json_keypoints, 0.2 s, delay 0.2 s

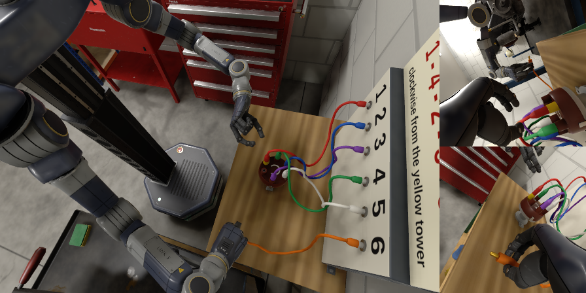R 484 -263 877, 5 11 -99, 20 97 11, 10, tips 15 35 124, 23 60 125, 6 61 125, -10 43 56, -22 42 51. L 490 34 976, 82 -52 -25, 52 85 -6, 27, tips 15 -26 124, 24 -68 125, 6 -68 125, -10 -40 66, -22 -39 59. Base. Camera 546 -274 1586, -24 37 -90, 95 30 -13
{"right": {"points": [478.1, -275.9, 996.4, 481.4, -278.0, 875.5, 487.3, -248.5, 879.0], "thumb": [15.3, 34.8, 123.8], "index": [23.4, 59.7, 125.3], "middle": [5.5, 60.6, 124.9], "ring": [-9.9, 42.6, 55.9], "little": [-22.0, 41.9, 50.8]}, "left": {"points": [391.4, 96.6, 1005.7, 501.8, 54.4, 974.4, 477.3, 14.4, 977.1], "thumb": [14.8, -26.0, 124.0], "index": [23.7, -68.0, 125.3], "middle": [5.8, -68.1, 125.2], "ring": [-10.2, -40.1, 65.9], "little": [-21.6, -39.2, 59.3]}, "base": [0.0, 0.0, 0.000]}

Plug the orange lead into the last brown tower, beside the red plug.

{"right": {"points": [471.4, -262.9, 1016.0, 480.3, -247.6, 896.9, 484.9, -228.6, 901.3], "thumb": [19.5, 63.3, 111.0], "index": [21.0, 44.8, 119.4], "middle": [5.2, 47.7, 118.8], "ring": [-9.9, 42.8, 55.8], "little": [-21.3, 41.1, 51.4]}, "left": {"points": [372.9, 140.0, 1098.0, 469.4, 119.8, 1025.7, 449.5, 77.2, 1026.3], "thumb": [14.8, -25.7, 124.0], "index": [23.8, -68.6, 125.3], "ring": [-10.3, -39.9, 66.0], "little": [-21.3, -39.2, 59.0]}}
